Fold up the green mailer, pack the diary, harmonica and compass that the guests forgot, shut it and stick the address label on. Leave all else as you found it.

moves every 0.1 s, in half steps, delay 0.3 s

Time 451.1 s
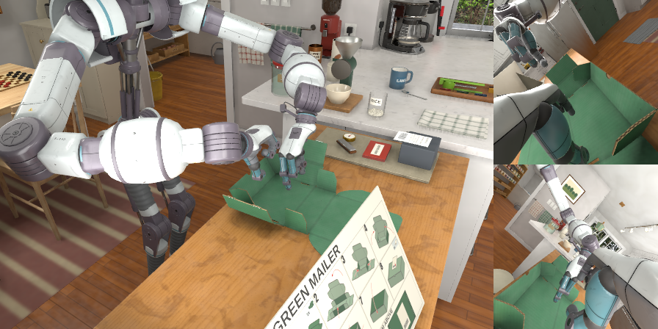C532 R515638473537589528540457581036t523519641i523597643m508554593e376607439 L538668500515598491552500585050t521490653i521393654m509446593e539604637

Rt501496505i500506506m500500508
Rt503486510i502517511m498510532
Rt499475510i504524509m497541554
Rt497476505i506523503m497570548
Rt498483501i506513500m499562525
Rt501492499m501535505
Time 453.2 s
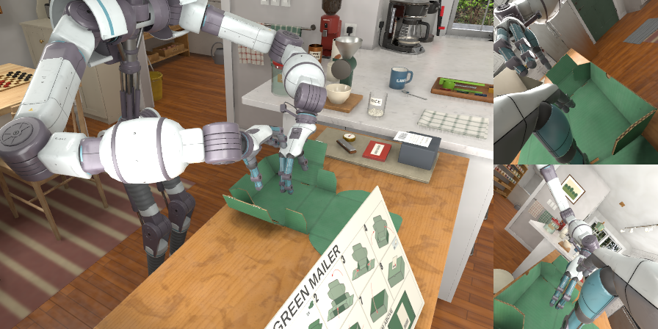C532 R515638473537589528540457581119t522486652i530630653m506630655e376607439 L538668500515598491552500585119t521514652i530372654m506372655e539604637

R554524454489500534500t500510501i500491501m500491500 L472506478498500498500t500487501i500509500m500510499
R554528454488500536500t500511501i500491500m500490500 L477510481498500498500t500493500i500510500m500510500
R554524456489500534500t500509500i500491500m500490500e608472510 L480512486498502498500t500497500i500508500m500505500
R552524458487500534500t500506500i500490500m500489500 L485516493t500497500i500503500m500505500
R550528455487500534500i500490500m500489500 L492518498t500499500i500499500m501500500
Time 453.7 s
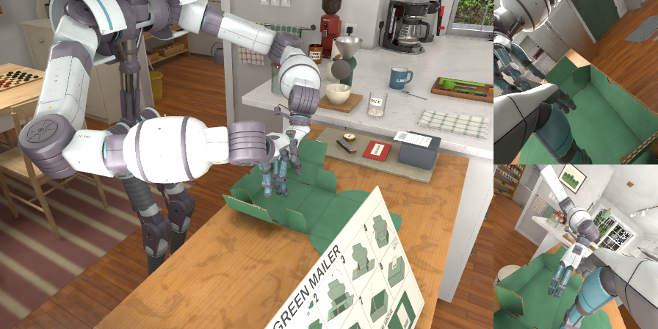C532 R523643465518596523547471583107t522494653i530621655m506623654e390606439 L533669496517598490552500585101t521501654i530381655m506379654e539605635

R549536459487500532500t499501498i500490500m500489500 L498518500t500492500i500502500m500502500
R539548471488500526500t499505500i500490500m500489500 L502520498t500499500i500500499
R526556483492500517500t500508500i500489500m500489500 L502520498t500498500i500501500
R510560492494500507500t500510500i500489500m500489500 L498518500t500502500m500503500
R502560498t500511500i500495500m500495500 L496516499t500502500
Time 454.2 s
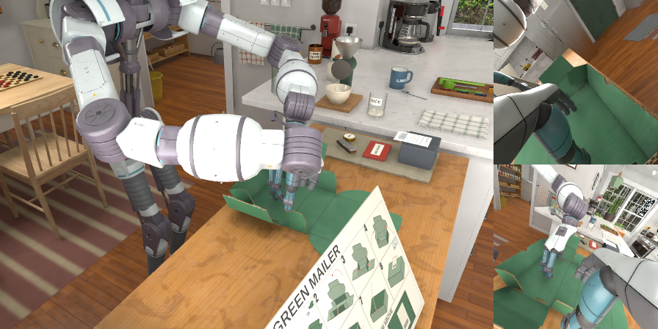C532 R535651453488598514552494585081t521503653i529605655m506605654e421599445 L531674494517598489553500585090t521495653i530386655m506384654e538607632

R498560500498500500500t500511500i500495500m500495500e508516512 L498518500i500501500
R502556502t500511500 L500522502
R502536500t500504500i500494500m500497500 L502524502
Rt500499500i500499500m500499500 Li502499500
Rt500501500
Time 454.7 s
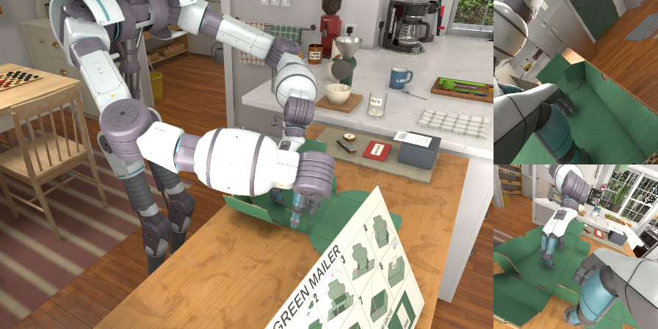C532 R537666452482598511552500585056t521517653i529594655m506594654e431602452 L531677494517598488553501585089t521497654i529388655m506387654e537610632

Rt500503500
Li503498500
Lt501500500
R505496497
R507494495 Li503498500
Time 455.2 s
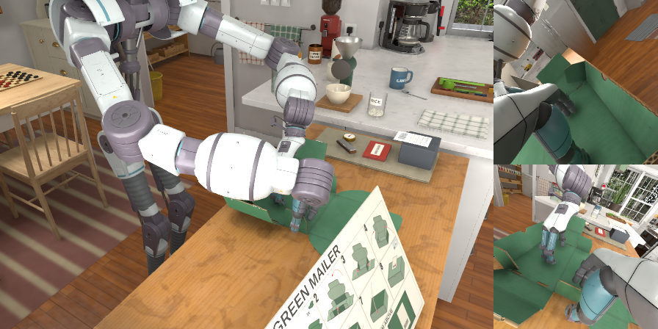C532 R537670452483598511552500585047t521523653i529591655m506591654e432604453 L530677494517598488553502585090t521497653i528388655m506387654e536610632

R507494495 Lt502500500
hold
R505500497 Li503498500
hold
Li504498501
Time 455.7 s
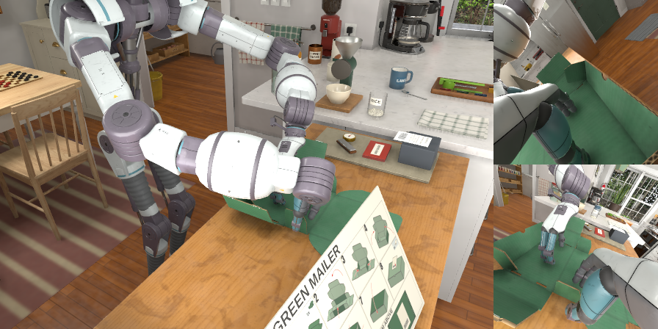C532 R538669452483598511552500585046t521524653i529591655m506591654e432604453 L531677494517598488552502585090t521497653i529387654m506387654e536610632

Rt500503500i500496500m500497500
Rt500505500i500494500m500495500 Lt501501500
Rt500505500
Rt500505500i501494500m500495500
Rt500505500i501494500m500495500 Li503497500
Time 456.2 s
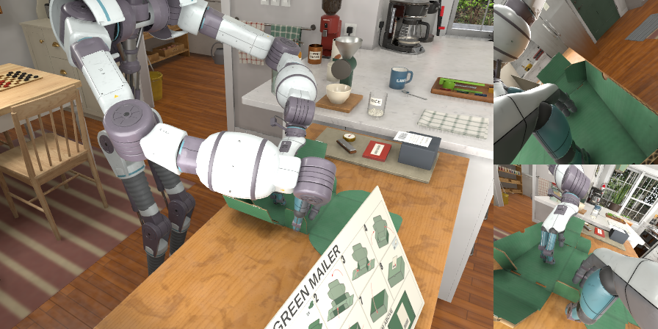C532 R538669452483598511552500585043t521526653i529589655m506589654e432604453 L531677494517598487552502585089t522497653i530387655m506387654e536610633

Rt500505500i500494500m500495500
Rt500505500i500494500m500495500 Li503497499
Rt500505500i500494500m500495500
Rt500505500i500494500m500495500
Rt500505500i500494500m500495500
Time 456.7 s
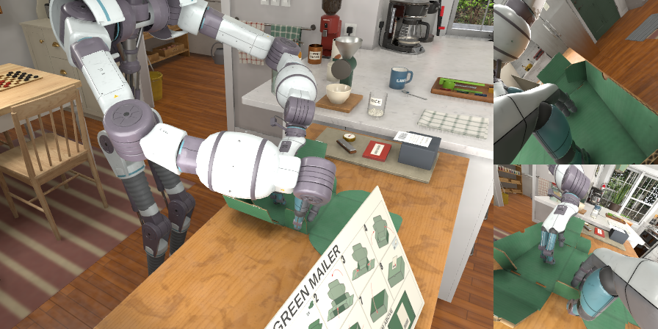C532 R538669452483598511552500585027t522533654i530580655m506581654e432604453 L531677494517598487552502585089t522497653i530387655m506387654e536610633

Rt500505500i500494500m500495500
Rt500505500i500494500m500495500
Rt500505500i500494500m500495500
Rt500506500i500495500m500495500 Li502497501
Rt500506500m500495500
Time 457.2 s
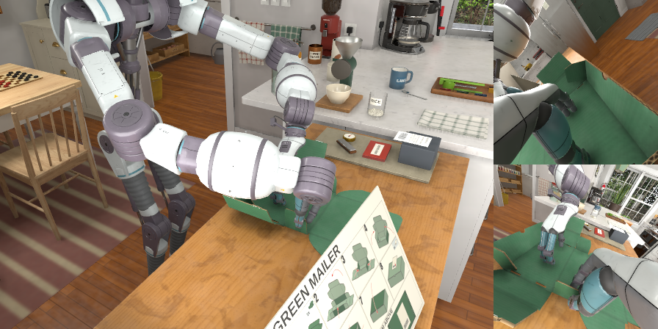C532 R538669452483598511552500585010t522541654i530570655m506573655e432604453 L531677494517598488552502585090t522497653i530387654m506387654e536610632

Rt500501500i500498499m500495500
Rt500509497i499491497m500498499 Lt500502500
Rt502519493i499485494m500496497
Rt503528488i499481491m500494495
Rm500494496
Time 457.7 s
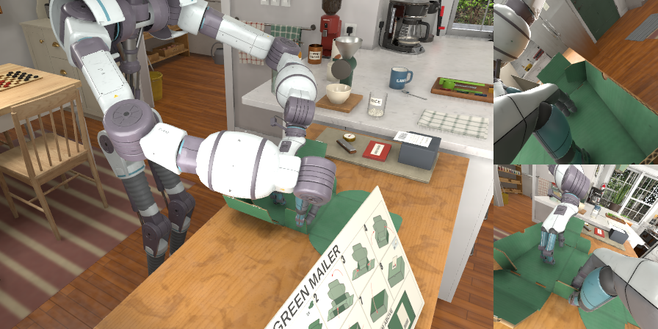C532 R538669452483598511552500585001t522545654i530566655m506566655e432604453 L531677494517598487552502585089t522497653i530387655m506387654e536610633

Ri498480492m500493497
hold
Ri496479491
Li502496499
hold
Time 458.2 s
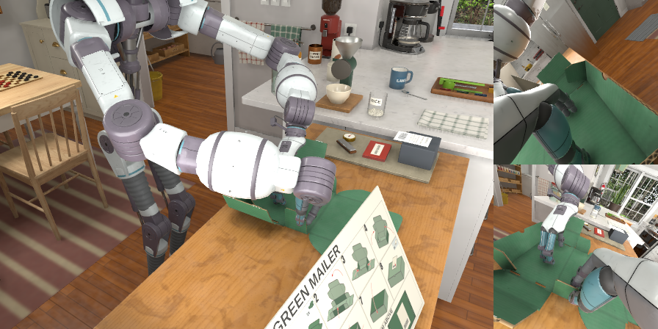C532 R538669452483598511553500585000t523548653i533565655m506566653e432604453 L531677494516598487552502585089t522497653i530387655m506387654e536610633

hold
R489486506 Li503496500
R479472514 Lt500503500
R472472515495500493500
R472474517493500486500
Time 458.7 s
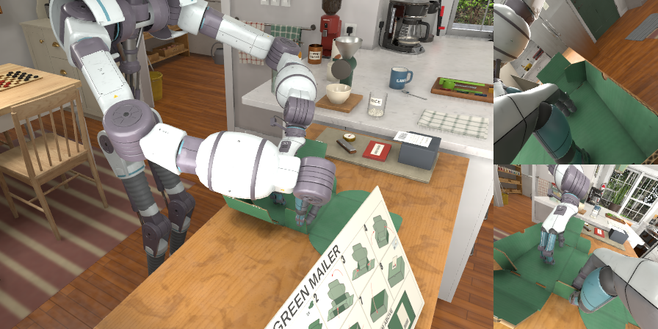C532 R538669452483598511552500585000t521547653i528564655m505565653e432604453 L531677494517598488552502585090t521497653i530387654m506387654e536610633

R474476517488500479500t503527489m501496498 L502524502503500496500i500497500
R476478517485500474500e413496466
R476482517484498470500e412496470 L504526503e501500494
R476488517484498470500e413500476 Li499498500
R476492516484500470500e418500483 Li498498500
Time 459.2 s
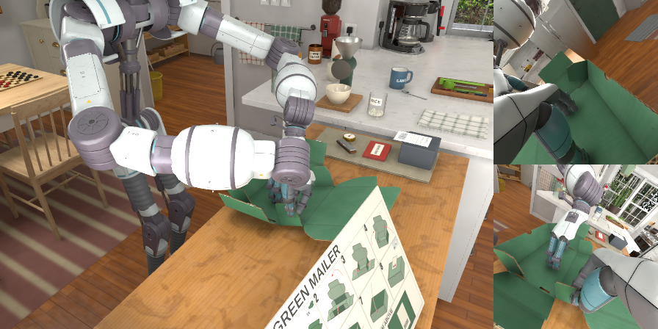C532 R531664456495600502553501585000t521547653i528564655m506564653e415604445 L530677494517598487553502585090t521497653i532386654m506387654e536610633

R476498517482500470500e419502485 Lt501502500
R476498517482498468500e421500488 Li498499500
R474504519484498470500e426500493 Li498501500
R474504519487498475500e434498494
R471510523490498481500e444498496 Li499503501
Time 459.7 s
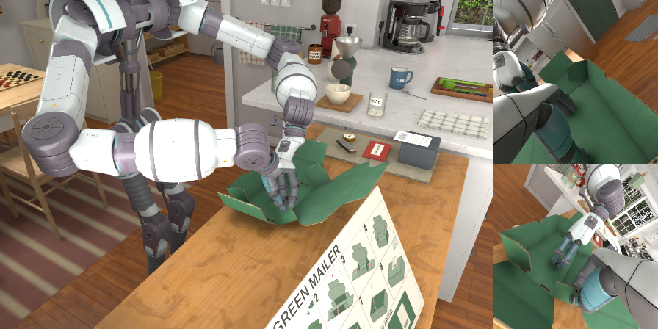C532 R525663459524596484553501585000t521547653i528564655m506565653e392604439 L530677494517598487553502585092t521497653i531384654m506387654e537609632

R466522524e455502499 Lt500498500i500504501m500501500
R466528524498498498500m500497499e467502501 Lt500494501i500506501m500502500
R476528516e481504502 Lt500490501i500509501m500503500
Re496506501 Lt501489501i500510501m500503500
Ri501477490
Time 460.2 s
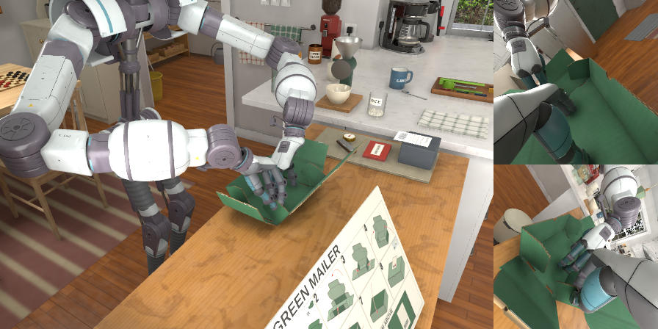C532 R518664464541588475552500585000t520547653i528565655m506564652e376604437 L530677494517598488553501585092t521498653i529383654m506387654e537609632

hold
Lt502492500
R502516498502502502500 Lt501495500i501508501m500499500
R498516502502508502500 Lt501496500
R491516502501512504500 Lt501498500i501507501m500498500
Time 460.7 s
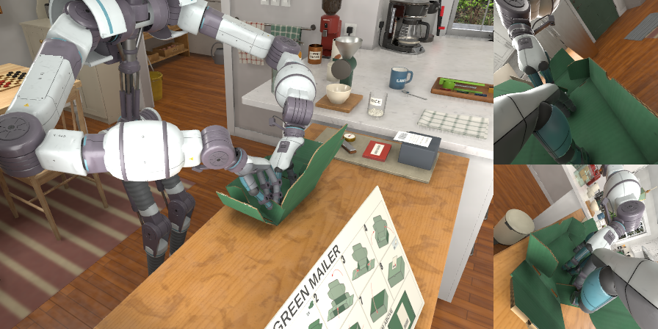C532 R516665466541587475552500585000t520548653i528565655m506564653e372604437 L530677494517598488553501585088t520495654i529383654m506390655e537609632

R487518503501510504500 Lt501500500i501506500
R487520503 Li501505500m500498500
R485520503 Lt501501500
R487520503
Rt506526490 Lt501502500i500504501
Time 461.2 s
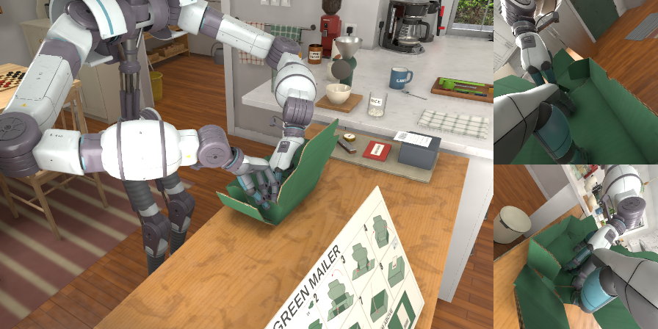C532 R514666466539587472558500581000t519548652i528565655m506566653e370604437 L530677494517598488553501585087t520494653i529383654m506389654e537609632

R498512500
hold
hold
R498512498 L505478513502508498500
R496514497 L507436524502514498500
L507400516500510500500t500502500i500501500m500499500
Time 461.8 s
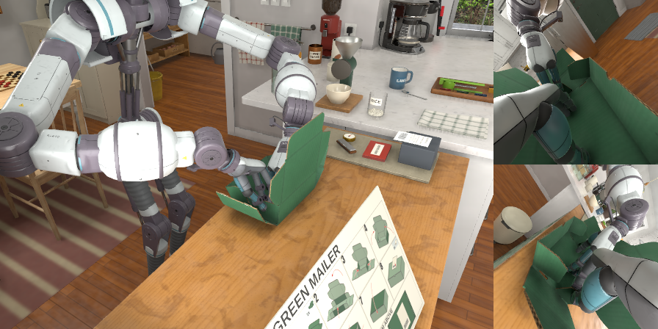C532 R512668467540587472558500581000t519548653i528565655m506566654e368604437 L530677494517598488553501585088t520494653i530384654m506388654e537609632

R498514500 L500398508e518446510
L494410511498492502500e516452520
Rt507526490 L491428514493482503500
L487460522489474504500
L484486529487470503500
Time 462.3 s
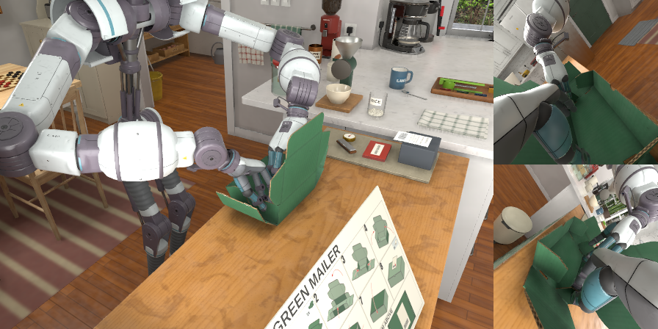C532 R511668467539587472558500581000t519548653i528565655m506566654e368603437 L531660498517598487558501581089t521497653i530387655m506387654e541601636

L481502531487468503500
L480506528485468503500
L480508527485468503500
L480508527485468503500
L482510527485468503500
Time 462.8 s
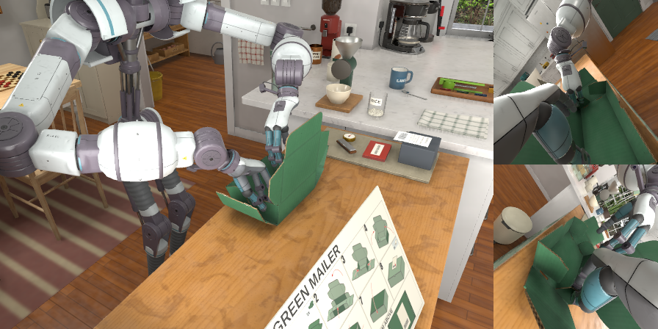C532 R511668467540587472558500581000t519548653i528565655m506566654e368603437 L527649504519597482537510592090t521497653i529387655m506387654e541599649

L482510527485466503500e469554541
L480508527485466501500
Rt508526490i500476489m500496499 L480508527485468501500
L480510527485468501500
L480510527487466501500
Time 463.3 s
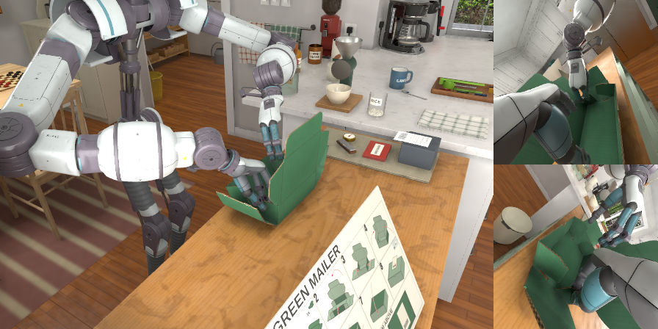C532 R511668467540587472558500581000t519548653i528565655m506566654e368603437 L522650511522594475506525597090t521497653i529387655m506387654e535612662

L480510527487466501500
Ri497477490 L480510527485468501500
L480510527485468501500
L480510527487466501500e450560506
L481510525487466501500e451558502
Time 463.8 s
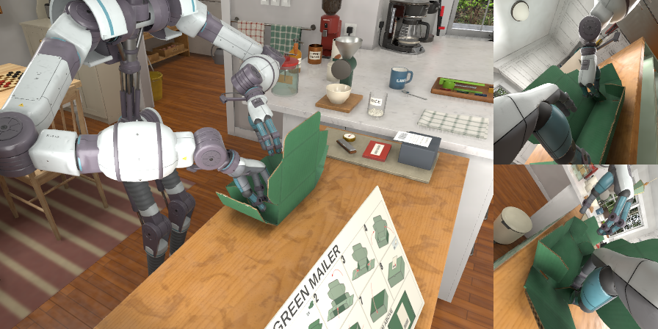C532 R511668467539588472558500581000t521548653i531565655m506567654e368603438 L517651519529591470476537590090t521497653i529387655m506387654e523629670

L481510525485466501500e447558499
L481510525487466501500e444558496
L481510525487468501500e442556492
L479510524487468501500e441554490
L481512523489468502500e443548488
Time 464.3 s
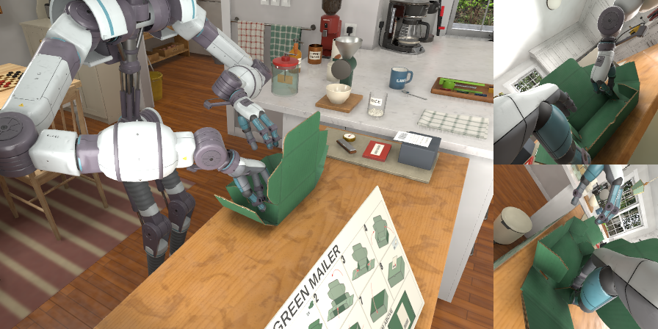C532 R511668467539588472558500581000t521548653i532564656m506567654e368603437 L512653526537587467449548571090t521497653i529387655m506387654e509645672

L489506512494480501500e466528489
L495506503
hold
L500502498
Rt507526490i496477489
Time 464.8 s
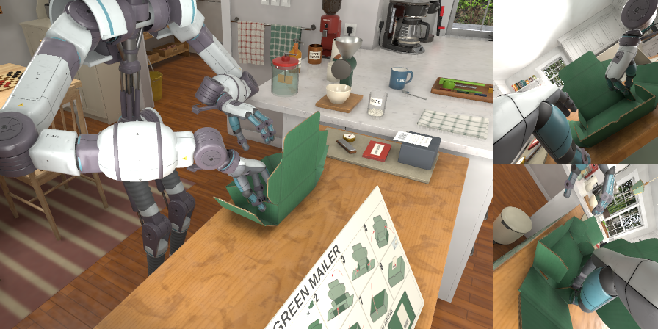C532 R511668467539588472558500581000t521548653i532564656m506567654e368603438 L508654533544584468432554549090t521497653i529387655m506387654e495657671

hold
L500500498
L502500498
L502500498
hold
hold
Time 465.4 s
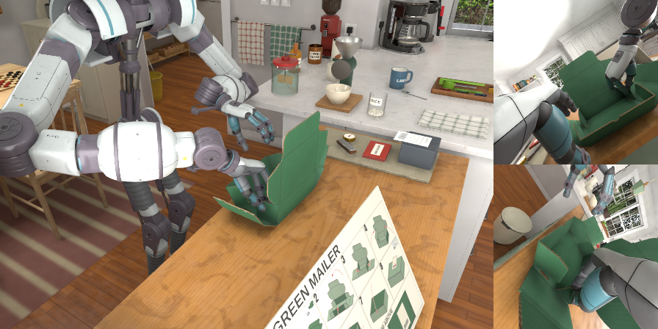C532 R511668467539588472558500581000t521548653i531564655m506567654e368603438 L508655533544584468432554550090t521497653i529387655m506387654e495658670

Lt503483500i500514500m500486499
Lt503480500i501514500
Lt503482500i501514500m501486499
Lt502491500i500511500m501486498
Lt501496500i500509500m500486497
Lm500486496
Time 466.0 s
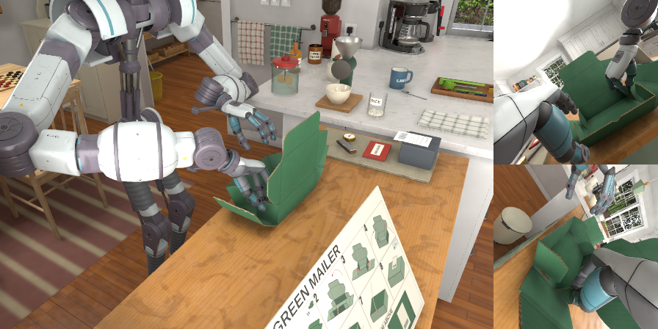C532 R511668467539588472558500581000t521548653i531564655m506567654e368603438 L508655532544584468432554550081t522488654i529395655m506379654e495658670

Lm500486496
Rt509526490 Lm500486495
Lm500487495
Lm500490496
Lm500493498
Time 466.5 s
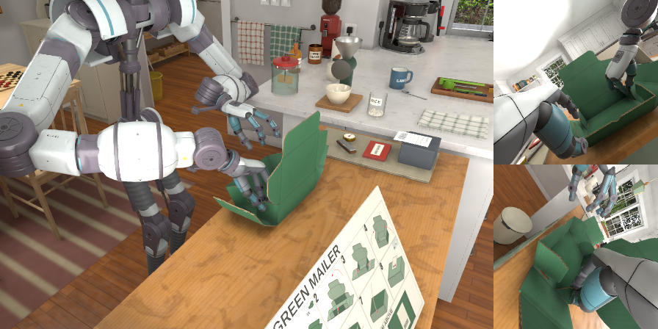C532 R511668467539588472558500581000t521548653i531564655m506567654e368603438 L508655532544584468432554550073t525475654i530410655m506354650e495658670

Lm500495498
L503506496m500495498
L516530491m500495498
L532556484m500496499
L537564479m500496499e499500506
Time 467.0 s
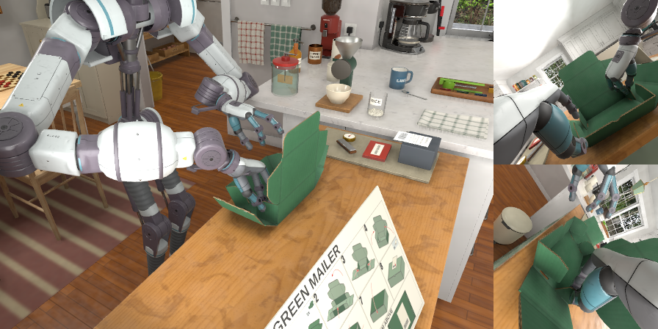C532 R511668467539588472558500581000t521548653i531564655m506567654e368603438 L508655532544584468432554550080t525475653i530410655m506339644e495658670

L531556480m500496499e502500500
L517532487m500495498e500500498
L505512495m500495498
Lm500495497
Ri498476488
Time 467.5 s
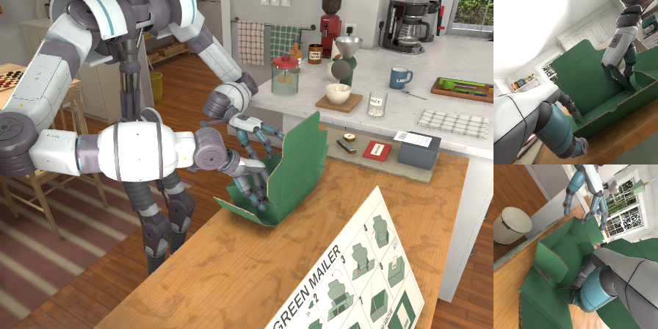C532 R511668467539588472558500581000t521548653i531564655m506567654e368603437 L515667528544584469432554550084t525475653i530410655m506330641e495658671

Lt500503500i500508500m500499499
Lt502483499i501509500
Lt502479498i501515496
Lt502479498i500515496
Lt502480496i499515495
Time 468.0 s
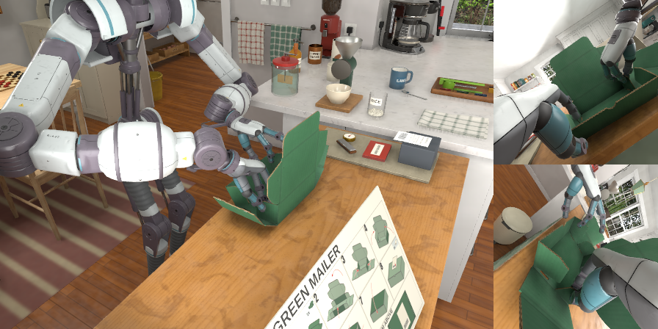C532 R511668467539588472558500581000t521548653i529565655m506567654e368603437 L516668528544584468432554550086t525475654i530414655m506324638e494658671

Lt502480495i499513495
Lt503477492i499513494
Lt502477491i499514493
Lt501477491
Lt500477491
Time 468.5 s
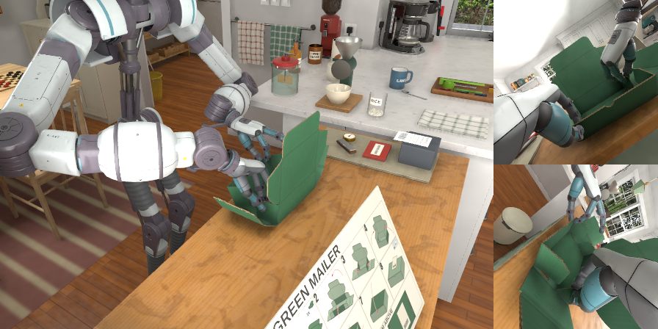C532 R511668467539588472558500581000t521548653i528565655m506567654e368603437 L516668528544584468432554550051t527449651i530430650m506324638e494658671

Lt500477490
Lt499477490
Lt499477490
L500500498502500502500
L505500495508500512500
L510498492514500519500
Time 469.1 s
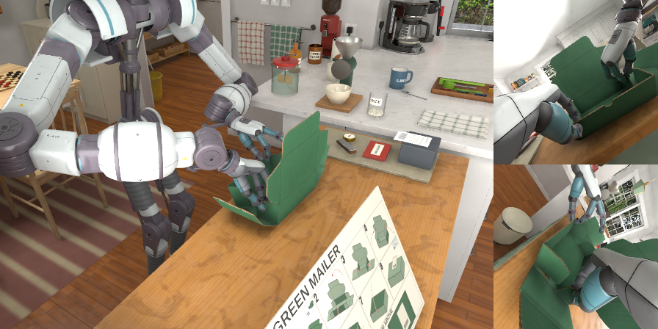C532 R511668467539588472558500581000t521548653i528565655m506567654e368603437 L516668528544584469432554550048t525445651i530428651m506324638e494658671

L512498490518500522500
L513498488519500524500
L515500487519500526500e533482458
L519502488519502524500e533480458
L524502484516502520500e527486461
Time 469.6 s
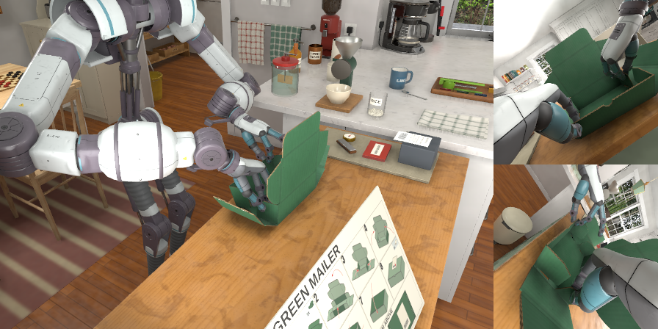C532 R511668467539588472558500581000t521548653i528565655m506567654e368603438 L517668527533591476426541553048t524444651i530427651m506324638e498657666

L524504483511500515500e521490466
L517506487507500507500e512494480
L509508494504500503500
L502508498
hold
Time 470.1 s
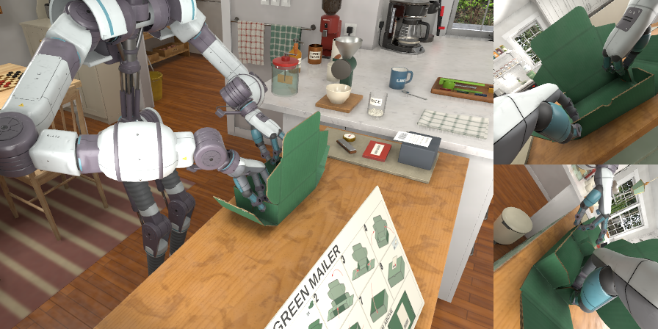C532 R511669467539588472558500581000t521548653i528565655m506567654e368604438 L520667524514598489420518557048t524444651i530427651m506324638e505653655

hold
L505508495507496507500
L507508493511494515500
L510508492514496519500
L509508494514498519500
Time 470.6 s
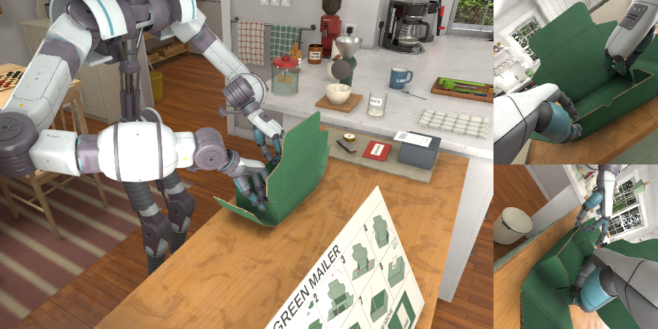C532 R511669467539588472558500581000t521548653i528565655m506567654e368604437 L521667524513599490420516557048t524443651i530426651m506324638e506653654

L507508495510500512500
Lt499497498
Lt498500499m500502502
Lt497501499m500503503
Lt498495498m499504504
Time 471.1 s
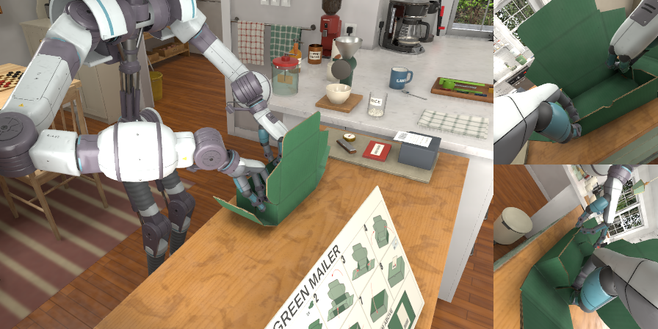C532 R511669467539588472558500581000t521548653i528565655m506567654e368604438 L522666523499600500417499555048t523443651i530427651m506323637e508651646

Lt499488496m499505505
Lt500483495m500512509
Lm500515510
Lm500513509
Lm500510507
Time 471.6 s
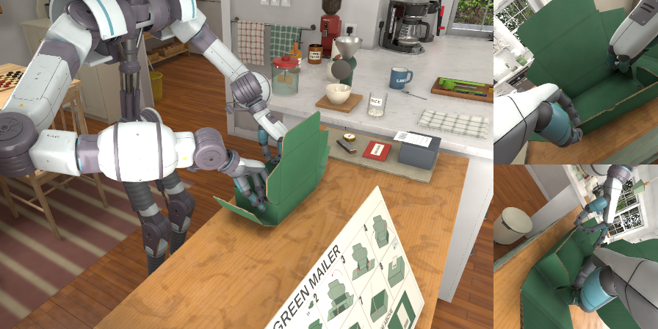C532 R511669467539588472558500581000t521548653i528565655m506567654e368604438 L522666523501600500417501555053t522452653i530435648m506324638e508652646

L502512500t500486495i500512494m500509506
Lm500508505
Rt510524490 Lm500507505
hold
hold
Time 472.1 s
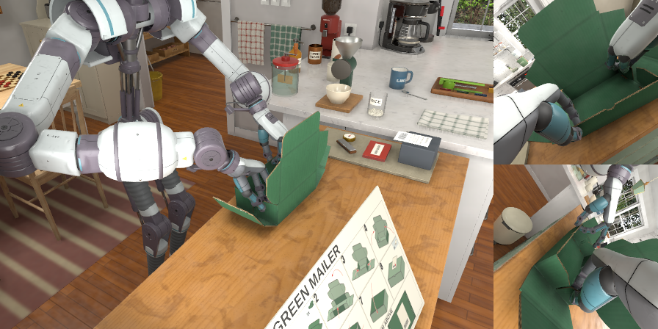C532 R511669467539588472558500581000t521548653i528565655m506567654e368604438 L522666523501600499417502556050t522451653i530434649m506327640e508651647

hold
L507512497
L509512496
L507512495
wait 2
L507512497
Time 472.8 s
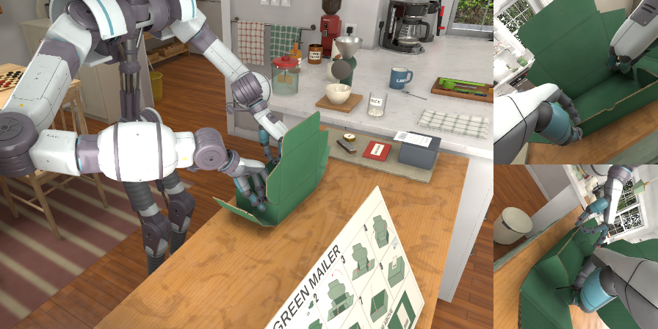C532 R511669467539588472558500581000t521548653i528565655m506567654e368604438 L523666522501600499417502556050t522451653i531434649m506327641e508651646

L509512494
hold
hold
L504512499
hold
